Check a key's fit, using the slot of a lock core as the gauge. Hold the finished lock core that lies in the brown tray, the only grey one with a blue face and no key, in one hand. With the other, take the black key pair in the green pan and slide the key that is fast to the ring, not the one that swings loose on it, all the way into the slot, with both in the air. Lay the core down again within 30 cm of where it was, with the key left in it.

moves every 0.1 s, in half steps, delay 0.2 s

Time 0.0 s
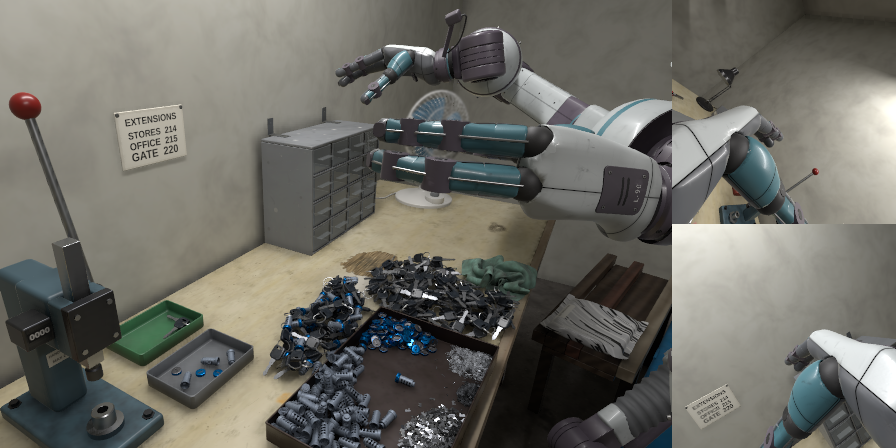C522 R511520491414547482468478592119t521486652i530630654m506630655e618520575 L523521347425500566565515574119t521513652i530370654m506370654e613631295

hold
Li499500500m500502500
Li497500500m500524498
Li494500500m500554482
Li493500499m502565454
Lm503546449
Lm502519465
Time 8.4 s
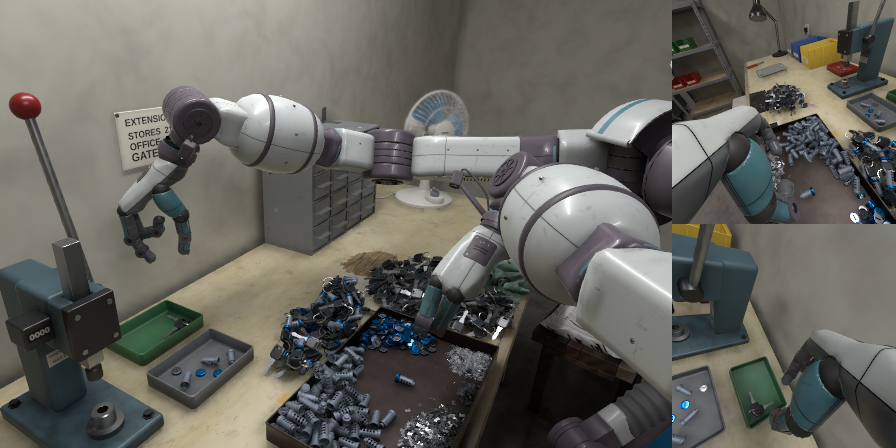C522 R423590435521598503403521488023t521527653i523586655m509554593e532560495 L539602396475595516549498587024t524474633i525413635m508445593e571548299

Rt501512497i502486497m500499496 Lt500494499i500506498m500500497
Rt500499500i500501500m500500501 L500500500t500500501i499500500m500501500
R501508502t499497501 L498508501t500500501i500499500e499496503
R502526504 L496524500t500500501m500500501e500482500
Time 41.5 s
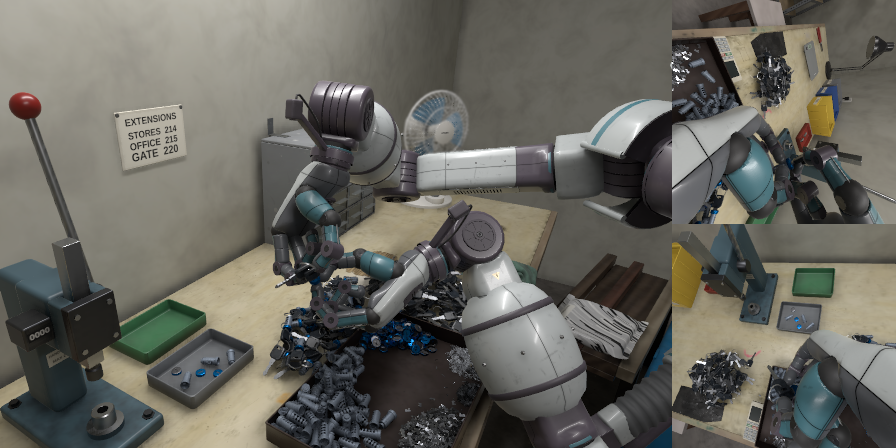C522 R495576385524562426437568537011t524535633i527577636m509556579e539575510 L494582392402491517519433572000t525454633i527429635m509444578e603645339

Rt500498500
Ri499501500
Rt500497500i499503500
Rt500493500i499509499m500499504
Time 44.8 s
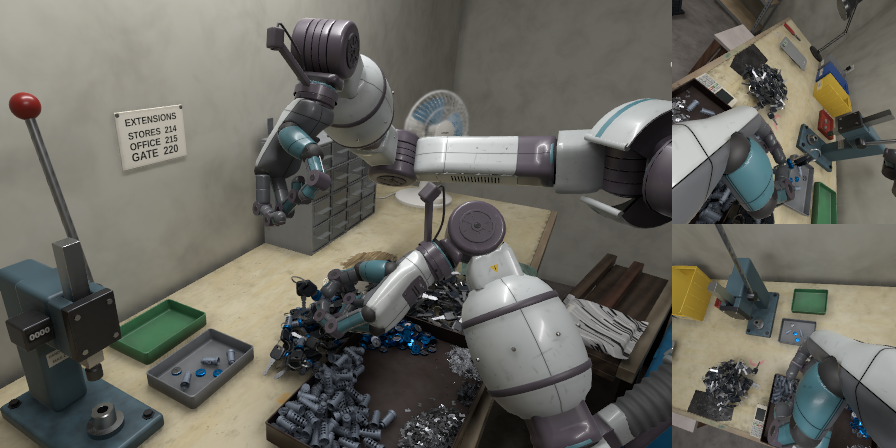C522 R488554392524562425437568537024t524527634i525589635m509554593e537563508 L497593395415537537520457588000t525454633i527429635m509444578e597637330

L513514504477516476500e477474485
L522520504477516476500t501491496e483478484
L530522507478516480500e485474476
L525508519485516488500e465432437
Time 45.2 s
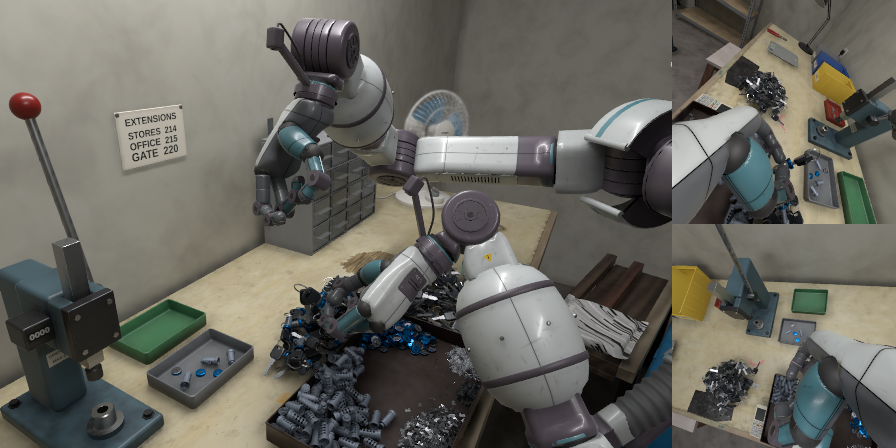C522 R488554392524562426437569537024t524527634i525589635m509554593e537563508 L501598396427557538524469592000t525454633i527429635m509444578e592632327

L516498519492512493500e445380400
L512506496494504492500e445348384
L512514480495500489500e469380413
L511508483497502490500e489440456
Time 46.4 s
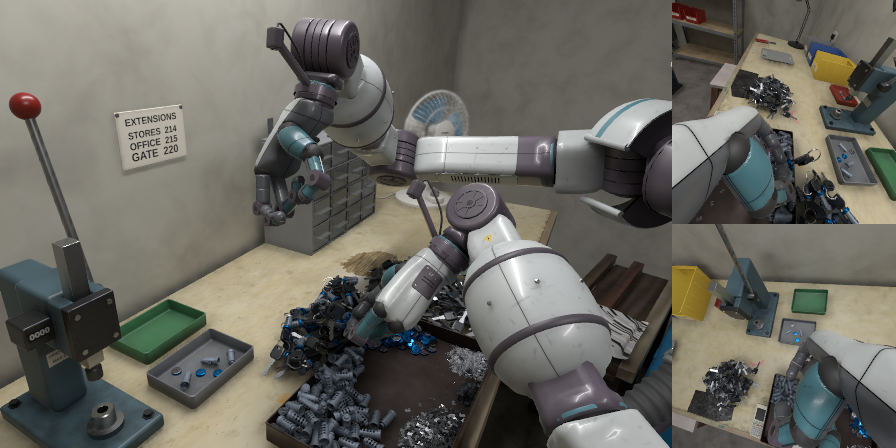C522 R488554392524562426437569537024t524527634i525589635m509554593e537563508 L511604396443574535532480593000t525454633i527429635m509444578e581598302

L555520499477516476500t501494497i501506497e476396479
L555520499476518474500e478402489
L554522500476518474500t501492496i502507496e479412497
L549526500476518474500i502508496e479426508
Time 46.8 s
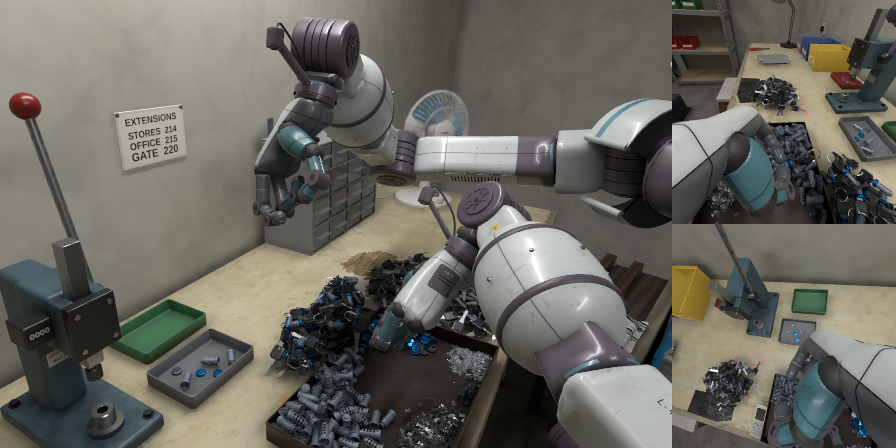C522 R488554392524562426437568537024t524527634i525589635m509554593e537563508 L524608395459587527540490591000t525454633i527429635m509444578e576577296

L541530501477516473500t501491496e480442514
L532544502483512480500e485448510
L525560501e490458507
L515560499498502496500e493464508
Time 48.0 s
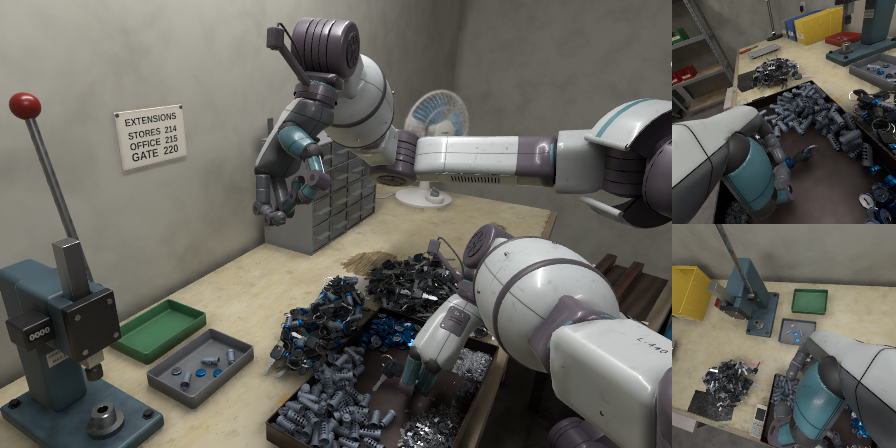C522 R488554392524562426437568537024t524527634i525589635m509554593e537563508 L535632395478596516550497587000t525455634i528429635m509444578e571563299

hold
L500506500t501494498i501505498
Lt501493497i501506497
Lt501494498
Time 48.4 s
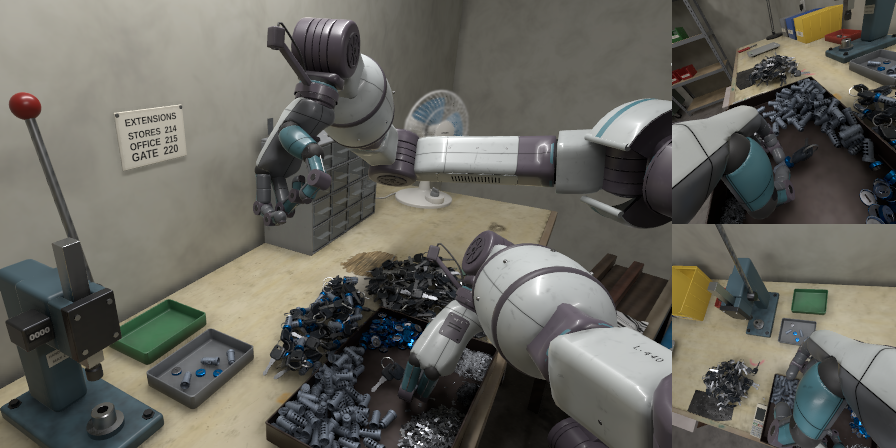C522 R488554392524562426437568537024t524527634i525589635m509554593e537563508 L535634395478596516550497587000t525455633i527429635m509444578e571564299

Lt500498499i500502499
Lt500501500i500500501
Li500499500
Lt500501500
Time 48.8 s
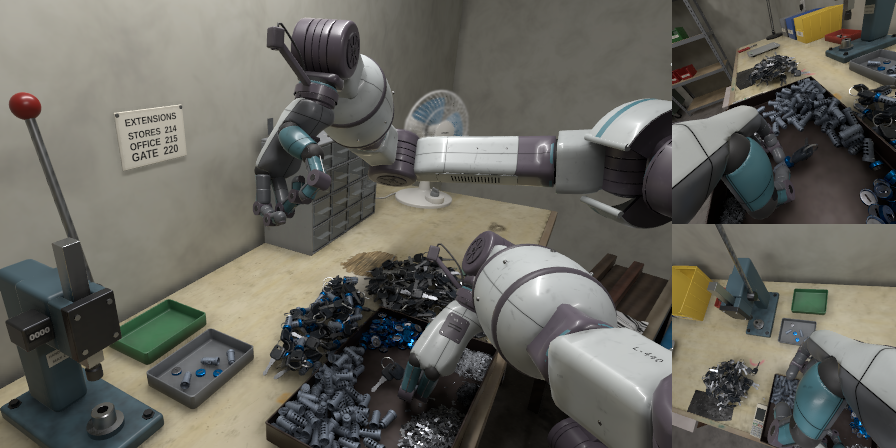C522 R488554392524562425437568537024t524527634i525589635m509554593e537563508 L535634395478596516550497587000t525456633i527428635m509444578e571564299

Li500498500
Lt500502500i500497500
Lt500506500i499493500m500501503
Lt499509500i498492500m500501507
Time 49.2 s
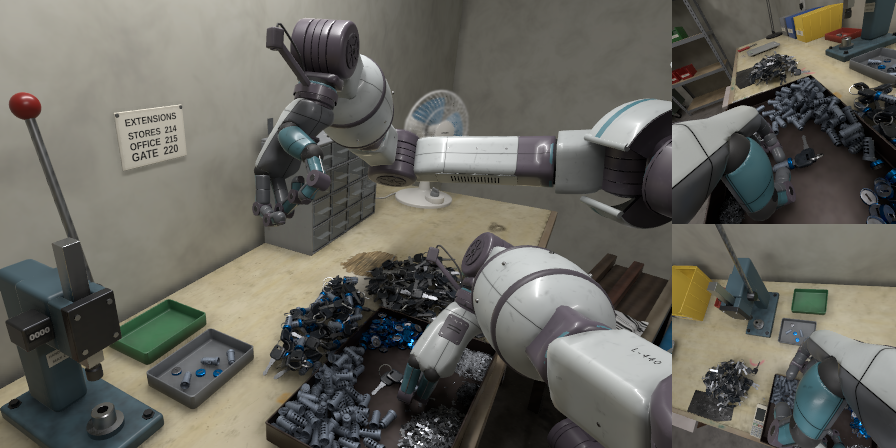C522 R488554392524562426437568537024t524527634i525589635m509554593e537563508 L535635395478596516550497587002t525457633i527426635m509444578e571565300

Lt499507500m500500507
Lm500500508
Lm500500507
L500498500m500500506
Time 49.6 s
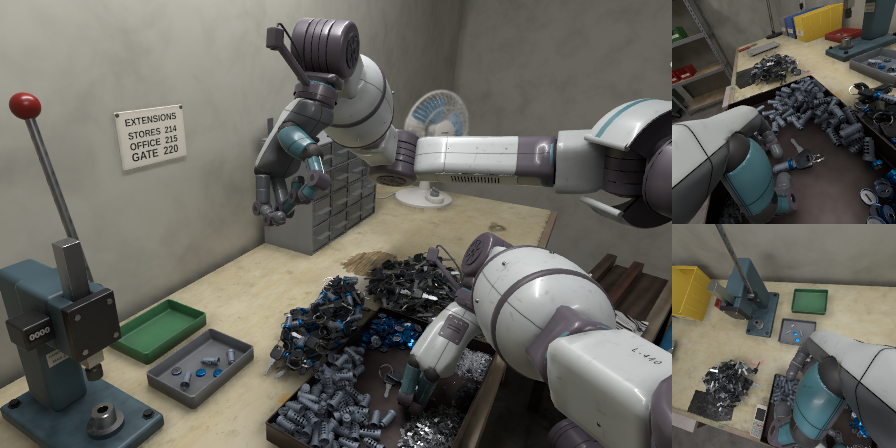C522 R488554392524562426437568537024t524527634i525589635m509554593e537563508 L535635395478596516550497587014t525466633i526418635m509445587e571565299

L500486500e498486501
L500470500i500499500e497476499
L502450499e499472498
L506438495t500501500i500499500e502466495
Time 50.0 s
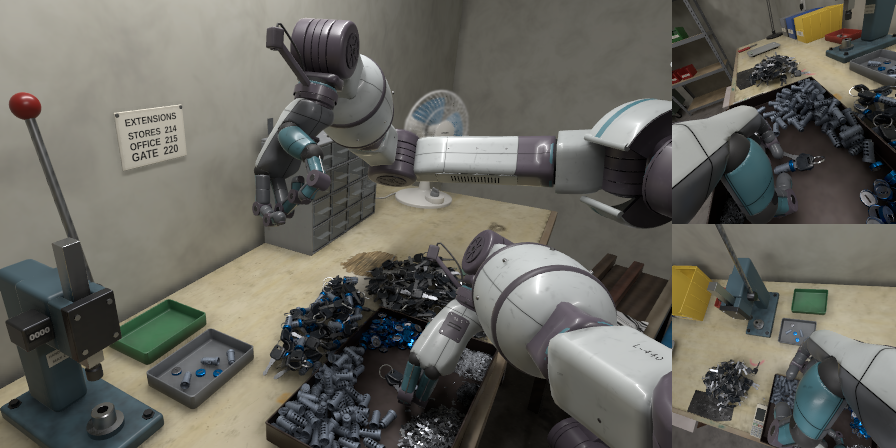C522 R488554392524562426437569537024t524527634i525589635m509554593e537563508 L535631395478596516550497587014t524466633i526418635m509445592e571562299

L513428491i500499500e502430490
L520424487t500501500e503394496
L523428488t500502500i500499500e507380496
L520438490e512396496
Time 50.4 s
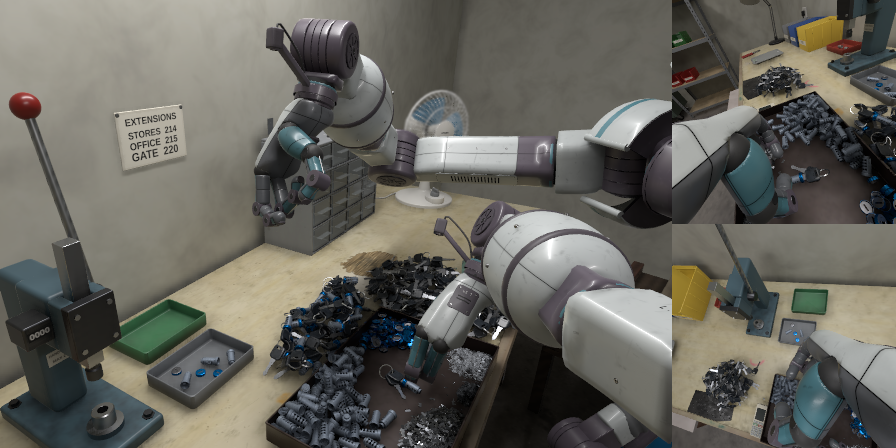C522 R488554391524562426437569537024t524527634i525589635m509554593e537563508 L538617393478596516550497587015t524467633i526417635m509445592e572548298

L515452490499500498500i500499500e512436496
L510466493e510450497
L506480495e507462501
hold
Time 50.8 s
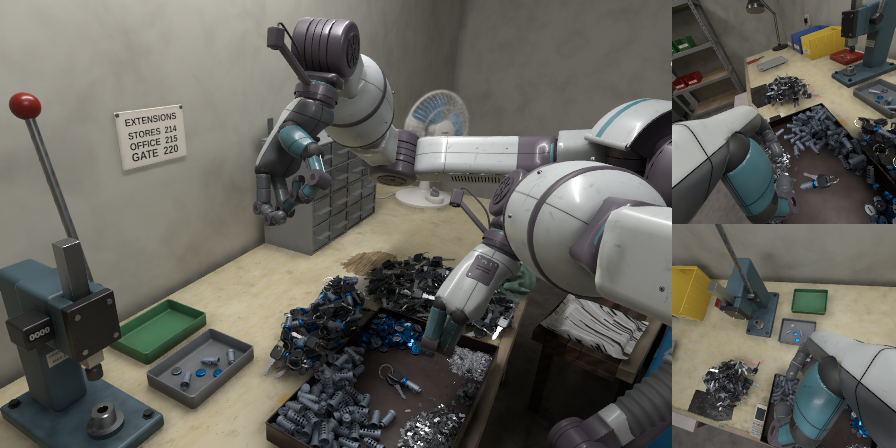C522 R488554392524562426437568537024t524527634i525589635m509554593e537563508 L541606391478596516549497587017t524468633i526415635m509445592e574531297

hold
hold
hold
hold
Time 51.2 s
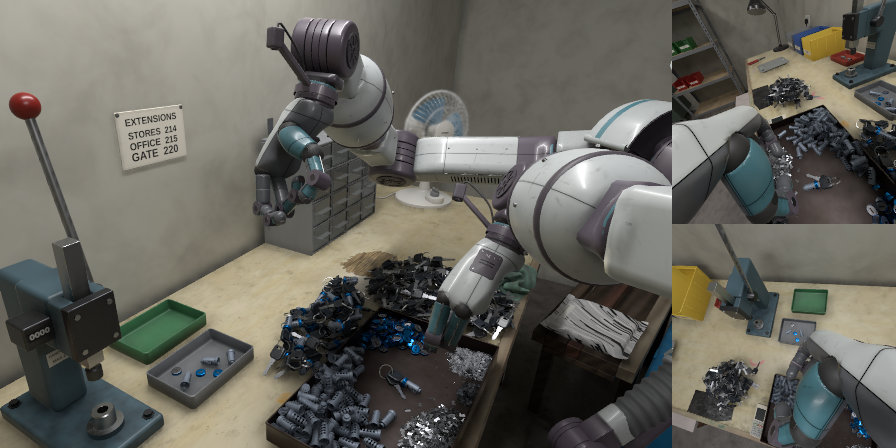C522 R488554392524562425437568537024t524527634i525589635m509554593e537564508 L542605391478596516549497587017t524468633i526415635m509445592e574529297

hold
hold
hold
hold
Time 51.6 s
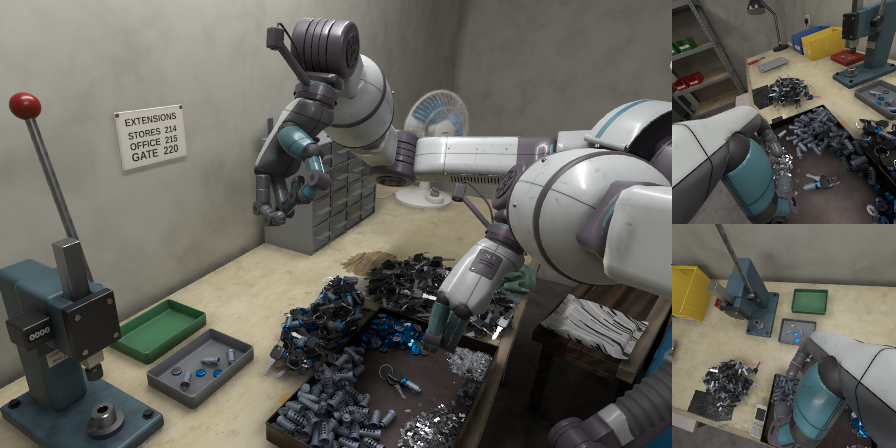C522 R488554392524562426437568537024t524527634i525589635m509554593e537564508 L542605391478596516549497587017t524468633i526415635m509445592e574529297

hold
hold
hold
hold
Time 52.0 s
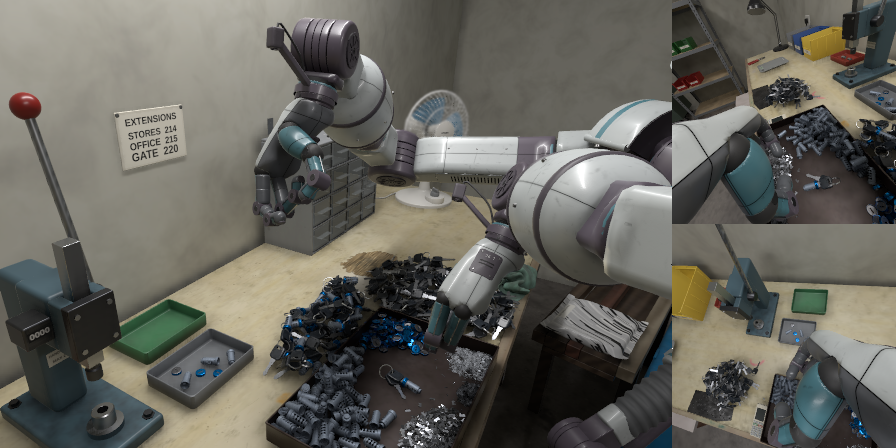C522 R488554392524562426437568537024t524527634i525589635m509554593e537564508 L542605391478596516549497587017t524468633i526415635m509445592e574529297

done
